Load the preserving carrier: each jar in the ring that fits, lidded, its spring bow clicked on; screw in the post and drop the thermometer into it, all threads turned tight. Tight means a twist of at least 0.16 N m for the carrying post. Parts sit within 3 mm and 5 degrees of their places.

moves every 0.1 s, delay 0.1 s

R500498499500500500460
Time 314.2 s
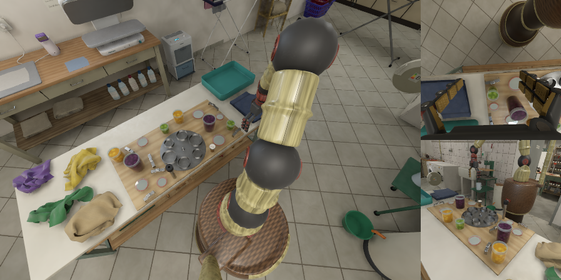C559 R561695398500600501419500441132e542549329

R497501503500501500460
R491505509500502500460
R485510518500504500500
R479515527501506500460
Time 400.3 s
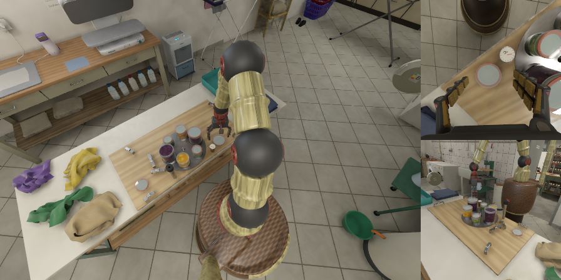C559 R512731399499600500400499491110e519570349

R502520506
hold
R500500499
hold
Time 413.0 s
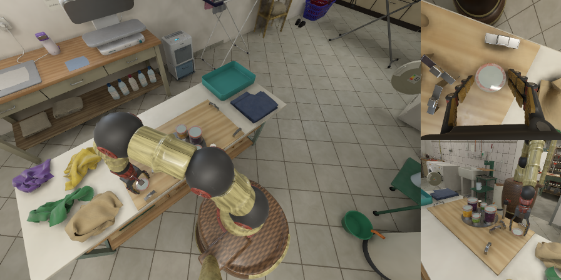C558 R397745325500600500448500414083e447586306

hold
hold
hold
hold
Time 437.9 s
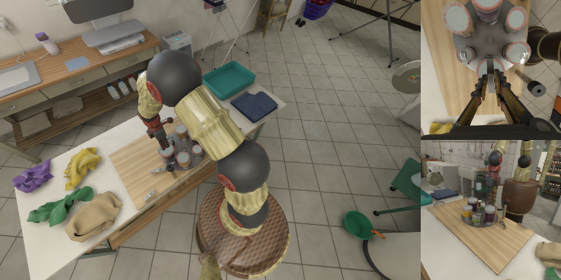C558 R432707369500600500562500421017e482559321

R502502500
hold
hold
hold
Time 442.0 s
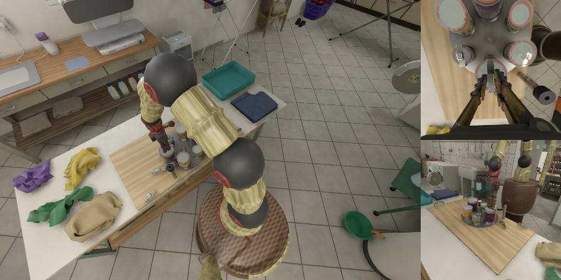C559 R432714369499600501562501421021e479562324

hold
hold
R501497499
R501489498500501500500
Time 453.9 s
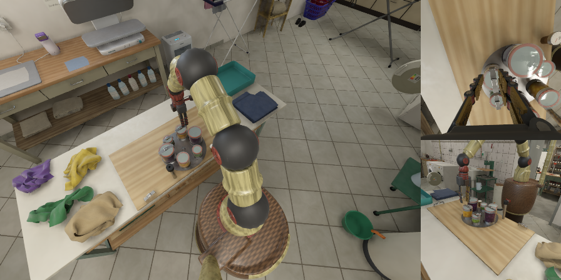C559 R455714419500600501549501413040e491574349

R526506530500519500500
R526507530500519500500
R526508530501518500500
R526508530501518499500
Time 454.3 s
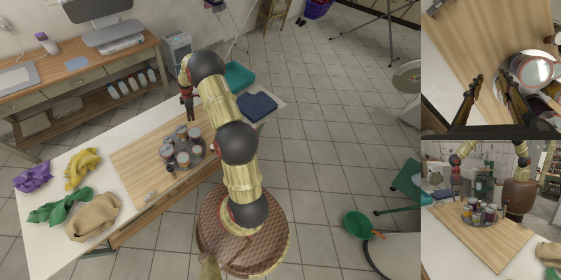C559 R466717432499600500523500403040e496580357

R526508529501519499500
R525508530501519500500
R525508529501518500500
R525508529501518500500
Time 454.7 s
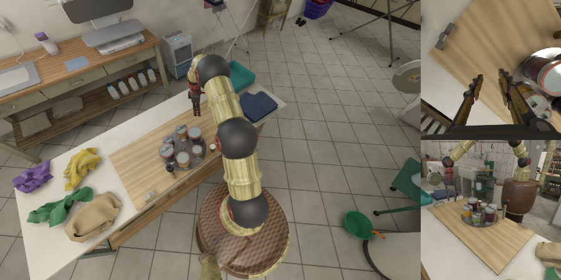C559 R478721446500600500494500400040e502588364

R525508529501519500500
R525508529501519500500
R525508529501518499500
R525508530501518499500
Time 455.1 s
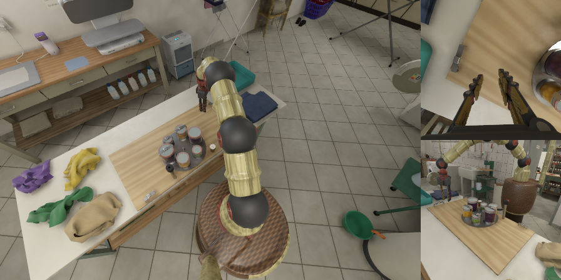C559 R489725459499600500467500406040e507599372

R524508529500518500500
R524508528501518500500
R524508527501518500500
R520506522501515500500
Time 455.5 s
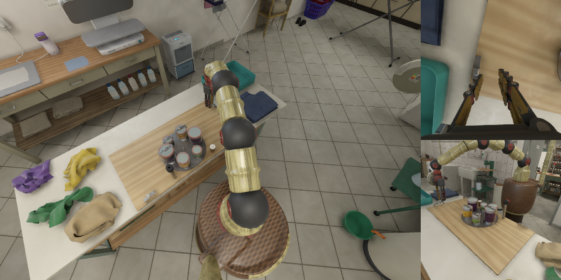C559 R501730474500600500439500420040e514617380

R514503515501510500500
R507500507501505499500
hold
R499497498501500500500
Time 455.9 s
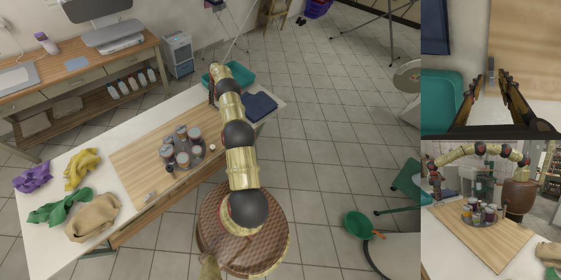C559 R506732480500600500429500429040e516624382

R499497498
R500499498
R499505497
R499509497
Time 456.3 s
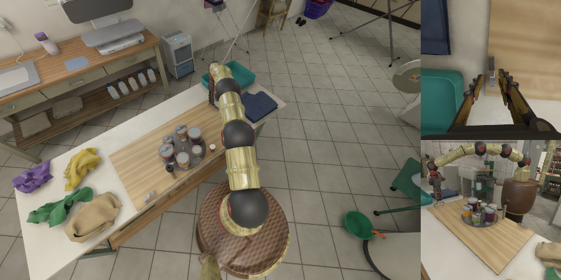C559 R506732480500600500429500429040e516623382

R499511497
R499510498
R500508498
R500505497500500500468
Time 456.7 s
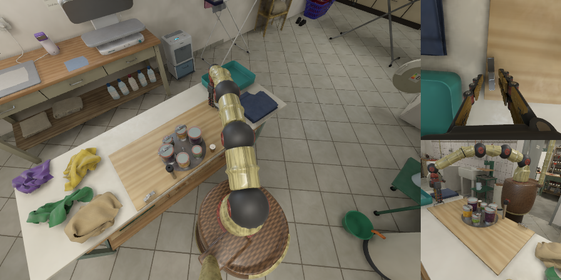C559 R505737480500600500429500429040e516627382

R500502497
hold
R500498498
hold
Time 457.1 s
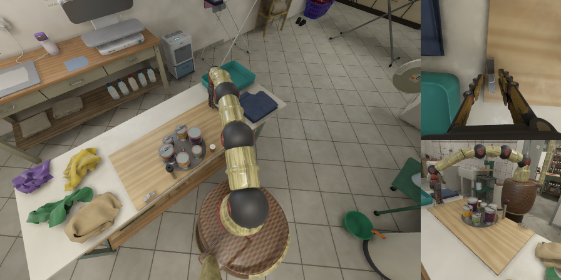C559 R505740480500600500429500429040e516629383

hold
hold
hold
hold
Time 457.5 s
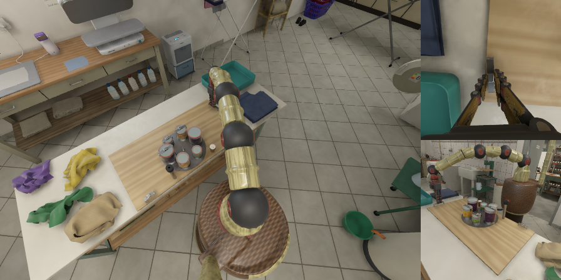C559 R505740480500600500429500429018e516629383

hold
hold
R499497496
R499497495
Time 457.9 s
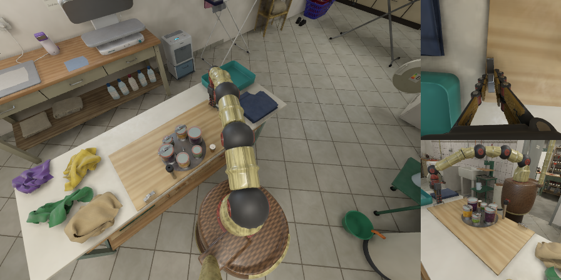C559 R505740480500600500429500429017e516629383

hold
hold
hold
R498489495500503500500
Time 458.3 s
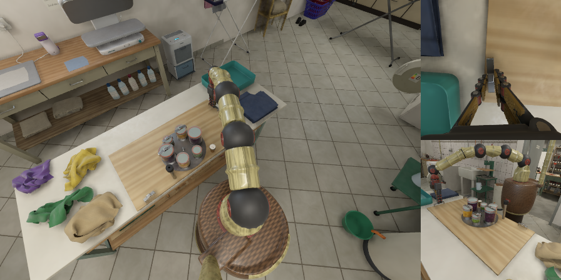C559 R505739479500600500429500429017e516628383

R496480490500506500500
R494476483501509500500
R492479476500512500500
R490480472500515500500
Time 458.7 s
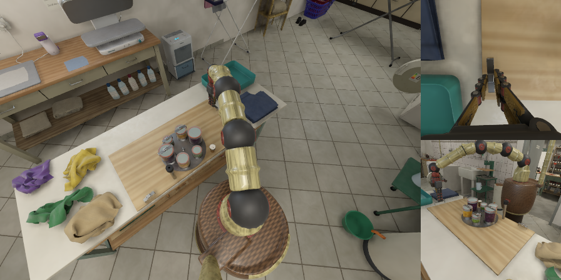C559 R504734475500600501424500435017e515618380

R488481471499517500500
R488481470499518500500
R489481470499518500500
R489481469499518500500
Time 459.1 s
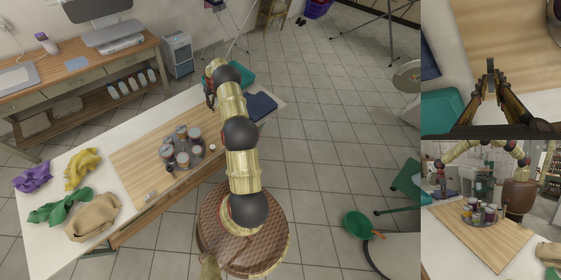C559 R499726464500600501410500456017e513602374

R488481469499517500500
R488481470499517500500
R489482470499518500500
R488482470499518500500
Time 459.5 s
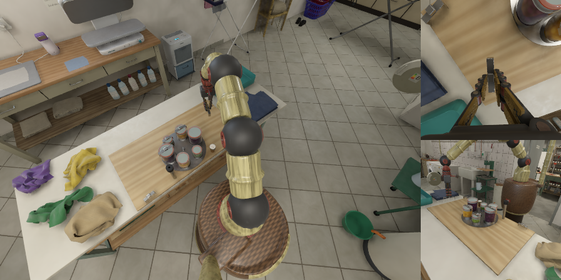C559 R494719451500600501402500481017e510588366

R488481470500517500500
R489481471500517500500
R489482470499518500500
R488482470499518500500
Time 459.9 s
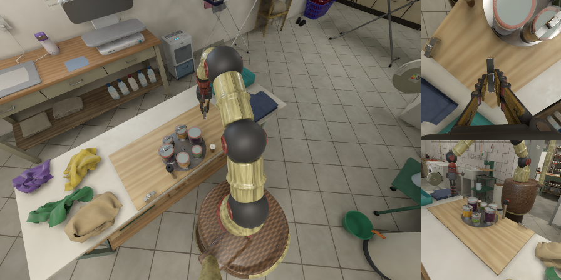C559 R489712439500600502400500508017e508577358

R488482470499517500500
R488484470499517500500
R489487471500518500500
R489492470500518500500
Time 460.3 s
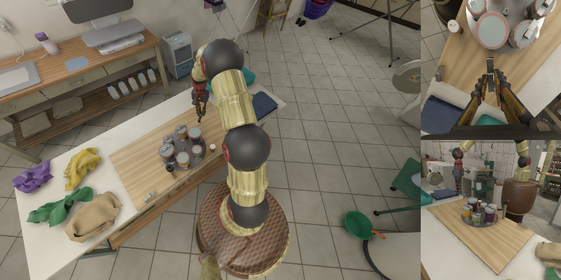C559 R484705427500600501406500534017e506568349

R489496470499517501500
R488498470499517501500
R488498470500518500500
R489499471500518500500
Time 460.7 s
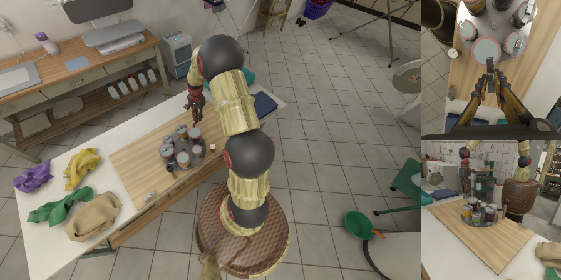C559 R478703413500600501421499561017e504561339

R490499472499516500500
R492501477499513500500
R494503484500509500500
R498503491500505500500
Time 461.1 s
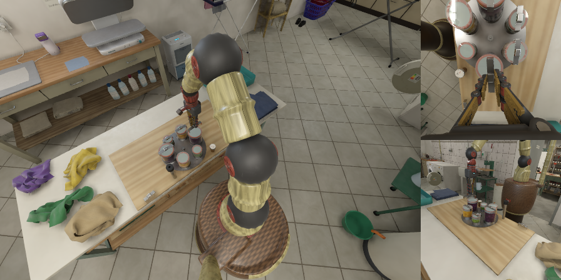C559 R474704403500600501435500576017e502559336

R500500497
hold
hold
hold
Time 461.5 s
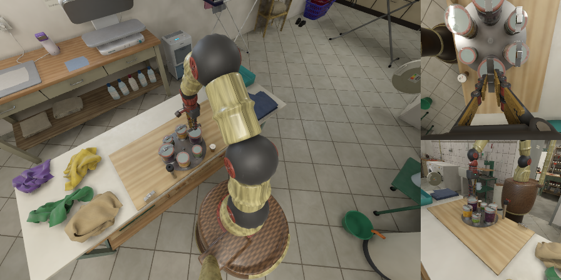C559 R473705401500600501438500579017e502559335

hold
R501499500
hold
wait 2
R501501500
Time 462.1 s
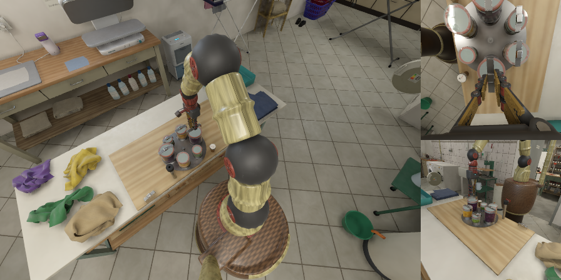C559 R474705401500600501438500579017e502559335

R501505500
R500506500
R500504500
R501503499
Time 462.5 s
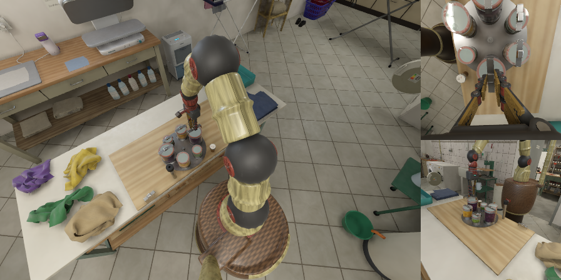C559 R473708402500600501438500579017e501561337

R501502498
hold
Re497500509
hold
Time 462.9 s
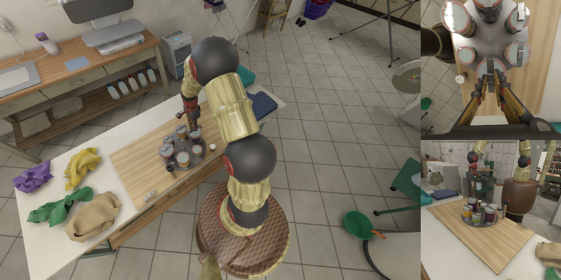C559 R474709402500600501438500579017e501561337

hold
R501503500
R501507499
R501508499
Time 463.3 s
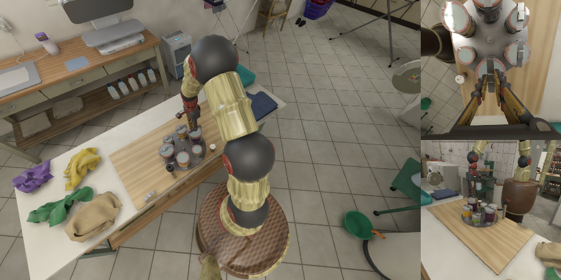C559 R474710402500600501438500579017e501561338

R500507499
R500507499
R501506499
R501505499
